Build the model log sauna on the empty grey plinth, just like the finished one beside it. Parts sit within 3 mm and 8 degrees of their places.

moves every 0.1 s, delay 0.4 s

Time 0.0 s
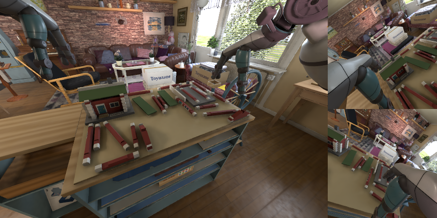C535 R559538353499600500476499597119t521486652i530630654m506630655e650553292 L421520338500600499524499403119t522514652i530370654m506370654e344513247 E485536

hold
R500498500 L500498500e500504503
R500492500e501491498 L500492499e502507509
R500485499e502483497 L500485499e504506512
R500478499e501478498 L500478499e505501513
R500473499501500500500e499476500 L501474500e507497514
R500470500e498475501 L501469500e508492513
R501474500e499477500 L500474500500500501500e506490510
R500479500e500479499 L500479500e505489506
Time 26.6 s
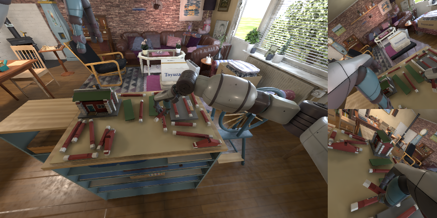C542 R499613374500600500421500561015t521541653i530577654m506577655e622568312 L437519359500600499509499400119t522514652i530370654m506370654e360536293 E494542

R539509515500530499500e510503490
R534510514500526499500e506504493
R527514511500521499500e503506495
R517513507501513499500
R509512504500507499500
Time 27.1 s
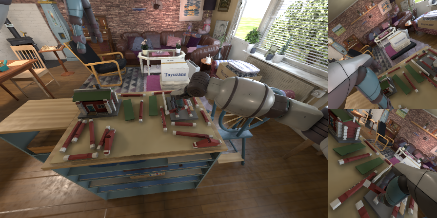C542 R521614382499600500465500594015t521541653i530577654m506577655e632567304 L437519360500600499509499400119t522514652i530370654m506370654e360537293 E494542

R503508501
hold
hold
hold
R500501499501500499500
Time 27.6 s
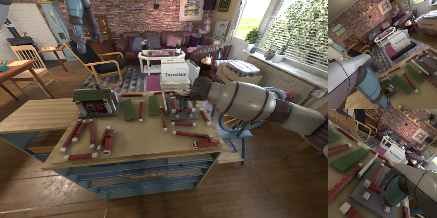C542 R531619386500600500491500600015t521541653i530577654m506577655e634569301 L437519360500600499509499400119t522514652i530370654m506370654e360536293 E494542

R500502498
R500504498
R500504499500499499500
R500506500
R500506500
R500506500
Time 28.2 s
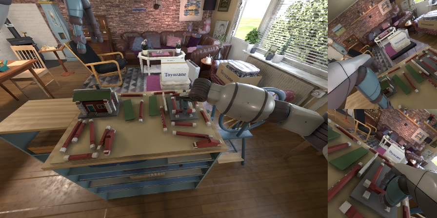C542 R531620385501600501491499600015t521541653i530577654m506577655e634570300 L437519360500600499509499400119t522514652i530370654m506370654e360536293 E494542

R500505500
R500504500
R500504500
hold
hold
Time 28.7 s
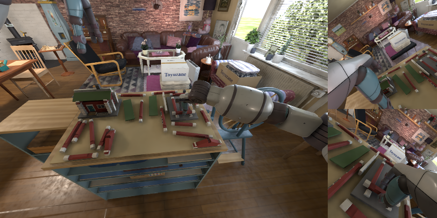C542 R531623385502600501490499600015t521541653i530577654m506577655e634571300 L437519360500600499509499400119t522514652i530370654m506370654e360536293 E494542

Rt501512496i500492497m500495498
Rt500504499i500497499m500498499
Rt500499500i500501500m500501500
hold
Ri500501500m500501500
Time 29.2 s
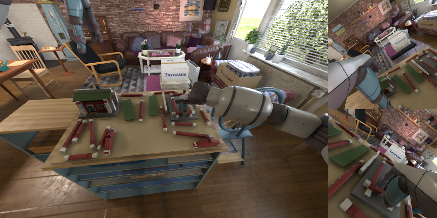C542 R531624385502600501490499600015t521541653i530576654m506577655e634572300 L437519360500600499509499400119t522514652i530370654m506370654e360536293 E494542

Rt500499500i500501500m500501500
Rt500497500i500503500m500503500
Rt500492500i500507500m500506500
Rt500492500i500505500m500504500
Rt500493500i500502500
Rt500495500i500499500
R500497500t500499500
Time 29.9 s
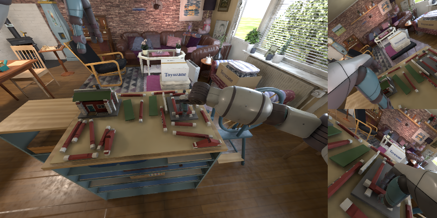C542 R531624385502600501490499600022t521538653i530580654m506580655e634572300 L437519360500600499509499400119t522514652i530370654m506370654e360536293 E494542

R500493500t500502500
R500489500
R500487500t500502500
R500486500
R500487500
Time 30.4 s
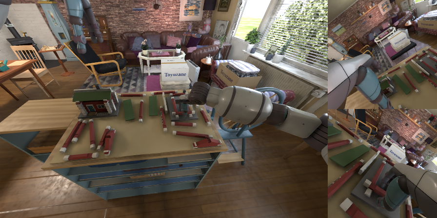C542 R531624385502600501490499600033t521530653i530583654m506583655e634572300 L437519360500600499509499400119t522514652i530370654m506370654e360536293 E494542

R500491500e501493502
hold
hold
hold
R501497498t500501500i500499500m500499500
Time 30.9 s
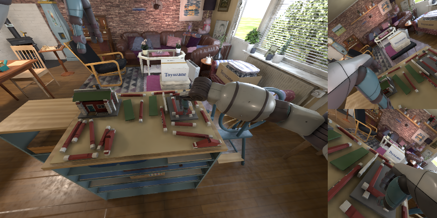C542 R531617385501600501490499600030t521532653i530583654m506583655e634569301 L437519360500600499509499400119t522514652i530370654m506370654e360536293 E494542

R501493495500501500500t500502500
R500491486500503500500t500506499i500497499m500497499
R499492476500506500500t500501500i500501500m500499500
R498498466500509500500t500502500i500498500m500498500
R498504461500510501500t500498501i500500501m500501501
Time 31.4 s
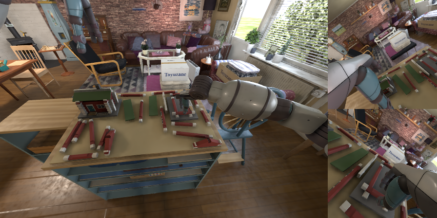C542 R531616384502600501490499600029t521533653i530583654m506583655e634568301 L437519359500600499509499400119t522514652i530370654m506370654e360536293 E494542

R498512464499509501500m500501500e502506495
R499516472499507500500
R499515484499504499500
R499512493
R500507498499501500500
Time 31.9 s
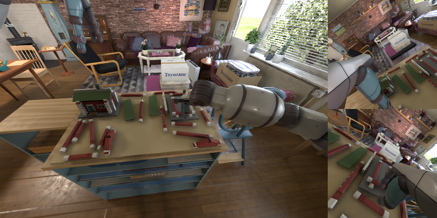C542 R530616368500600501505499600026t521535653i530581655m506581655e637570298 L437519359500600499509499400119t522514652i530370654m506370654e360536293 E494542

hold
R500500500
hold
R500501500
R500503500
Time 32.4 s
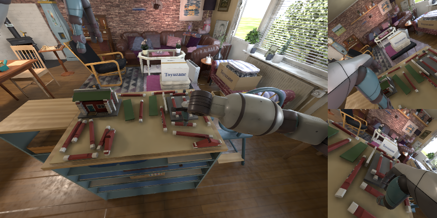C542 R530621364500600500509500600027t521534654i530581655m506582655e637572297 L437519359500600499509499400119t521514652i530370654m506370654e360536293 E494542

R500506501
R500510501
R500513500
R500513499
R500511500
R500507500
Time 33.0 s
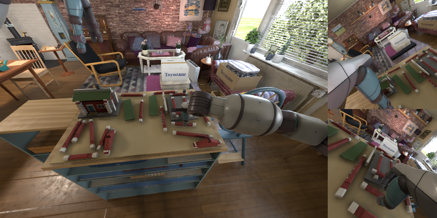C542 R530622364500600500509500600027t521534654i530581655m506582655e636572297 L437519359500600499509499400119t522514652i530370654m506370654e360536293 E494542

R500505500
hold
hold
hold
R500502501t500503500i500497500m500498500
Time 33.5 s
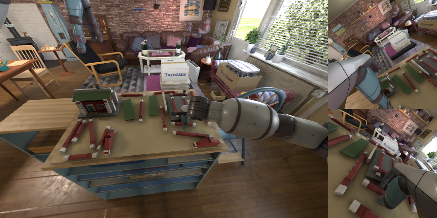C542 R530627364500600500509500600027t521534654i530581655m506582654e636575296 L437519359500600499509499400119t522514652i530370654m506370654e360536293 E494542

R500501502t500507500i500494500m500495500
R500501502i500494500
Rt500506500i500494500m500495500
R500501501t500501500i500499500m500495500
Rt500500499m500498500
Rt501509497i500493498m500499499
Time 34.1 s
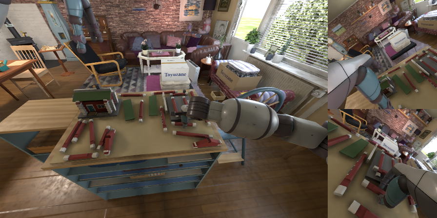C542 R530627365501600501509499600019t521538654i530577655m505579655e636575296 L437519359500600499509499400119t522514652i530370654m506370654e360536293 E494542

R500499500t502517495i499489496m501497498
R500494500t502521494i499486496m501495498e501494502
R500487501
R500479509500499500500i500487496
R499474519500498500500i500486495
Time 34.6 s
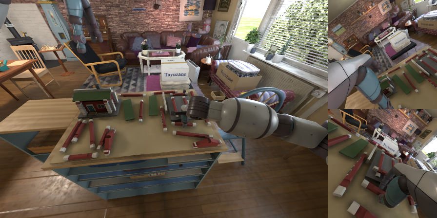C542 R530627365501600500509500600016t521539653i530575655m505576654e636575296 L437519359500600499509499400119t522514652i530370654m506370654e360536293 E494542

R498474535500497500500m500494497
R498479548500496500500e487489517
R499485557500496500500e485490518
R498489559501495500500e483492518
R498494559501495500500e481496518
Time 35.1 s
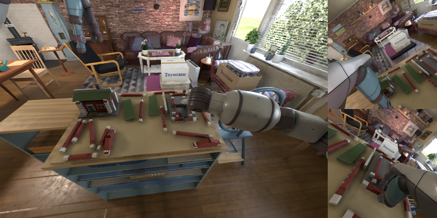C542 R530618370500600500507500600015t521541653i530575655m506577655e635572298 L437519359500600499509499400119t522514652i530370654m506370654e360536293 E494542

R498498559501495501500e479498519
R499502560501495501500e477500519
R499506558501495500500e475501518
R498510550501496500500e476502516
R498514539502497500500e480504512
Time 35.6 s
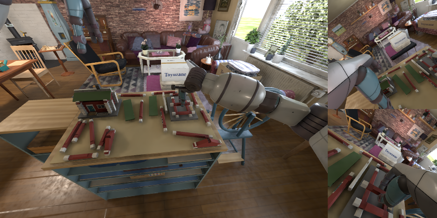C542 R529613399501600499499501600014t521541653i530575655m506576654e627568308 L437519360500600499509499400119t522514652i530370654m506370654e360536293 E494542

R499516524502498500500
R500513513
R501509504
hold
hold
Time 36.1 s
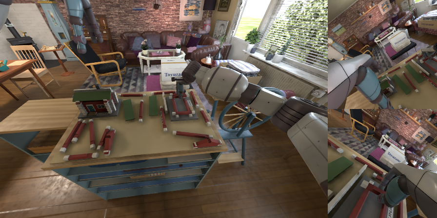C542 R529617424501600499491501600014t521541653i530575655m506576654e614568317 L437519360500600499509499400119t521514652i530370654m506370654e360536293 E494542

hold
R500501500500502501500
R500502500500503501500
R501503499500503501500
R501504499500503501500
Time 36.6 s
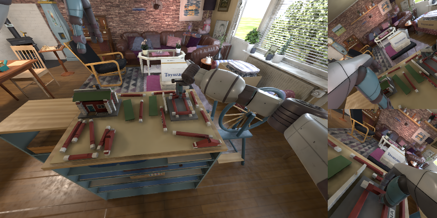C542 R529620425501600500491500600014t521541653i530575655m506576654e613569317 L437519360500600499509499400119t522514652i530370654m506370654e360536293 E494542

R501506500
R500507500t504519494
R500506500
R500505500
R500504500
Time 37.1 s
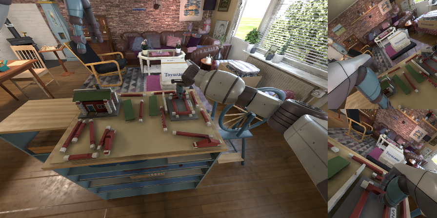C542 R529622425499600500496500600014t521541653i530575655m506576654e613571317 L437519360500600499509499400119t522514652i530370654m506370654e360536293 E494542

R499504500
R499504500
hold
R500502500
hold
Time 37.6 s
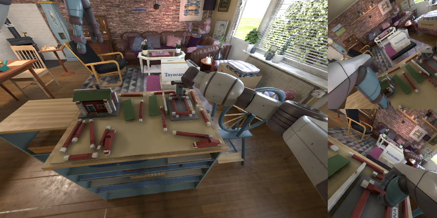C542 R529624425499600500496500600014t521540653i530575655m506576654e613572317 L437519360500600499509499400119t522514652i530370654m506370654e360536293 E494542

Rt503515496i499490497m500497499
Rt501505499i500497499m500499500
Rt500499500i500501500m500501500
hold
Ri500501500m500501500
Rt500499500m500501500
Rt500497500i500503500m500503500
Rt500493499i500508499m500507500
Ri500507499
Rt500497500i500504500
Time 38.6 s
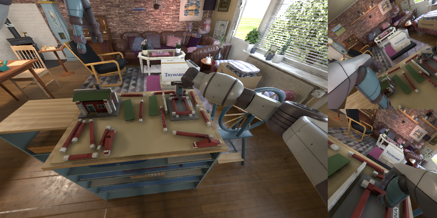C542 R529624425499600500496500600018t521538654i530576655m506578654e613572317 L437519360500600499509499400119t522514652i530370654m506370654e360536293 E494542

R500499500m500500501
R500494500m500499500
R499487499500499500500
R492480497500495500500
R483478493500489500500e500489504
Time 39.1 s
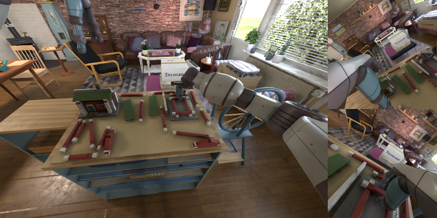C542 R529624425499600500496500600032t521532653i530584654m506585654e613572317 L437519360500600499509499400119t522514652i530370654m506370654e360536293 E494542

R470481487500480500500e498489505
R460485483500473499500
R454490480500468500500
R452493480500467500500
R452496480499467500500
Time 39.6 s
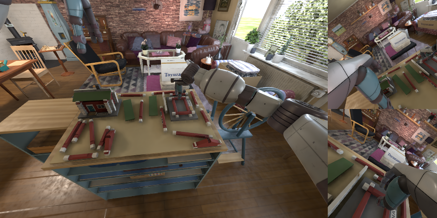C542 R526617424499600500489500599031t521532653i530584655m506584654e613569318 L437519360500600499509499400119t522514652i530370654m506370654e359536293 E494542

R451497480499468500500e478499512
R451499480499468501500e475500513
R452501479500468501500e471503513
R452503480500467501500e466506513
R452504480500467500500
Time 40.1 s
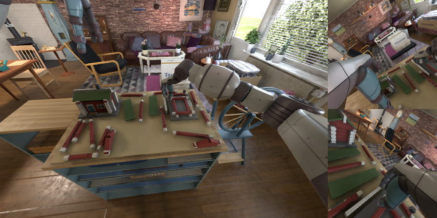C542 R503612414501600500440500580031t521532653i530584655m506584654e607568322 L437519360500600499509499400119t522514652i530370654m506370654e360536293 E494542

R452508480499468500500
R454509480499470500500
R460512483500474500500
R469514486500479500500
R481514491500486500500
